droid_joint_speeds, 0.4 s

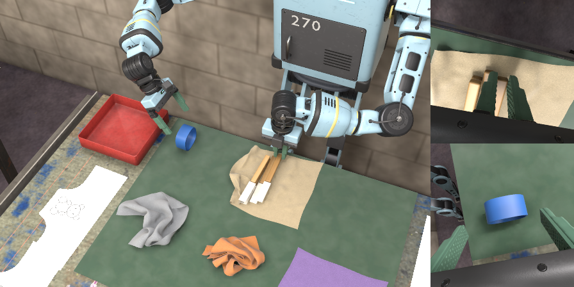R joints 66 64 -66 91 107 -72 -71, 446 -330 959, 0 54 -84, 100 -1 -1, 100. L joints 59 10 -70 93 51 -102 -106, 385 -1 886, -1 1 -100, -4 100 1, 15. Torso joints 513. Base. Camera 1405 322 2158, -58 -31 -75, -44 90 -3

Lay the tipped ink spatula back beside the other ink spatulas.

[0.00, 0.00, 0.00, 0.00, 0.00, 0.00, 0.00, 0.09, 0.01, -0.08, -0.01, -0.07, -0.01, 0.00, 0.02, 0.92, 0.000, 0.000, 0.000, 0.000]
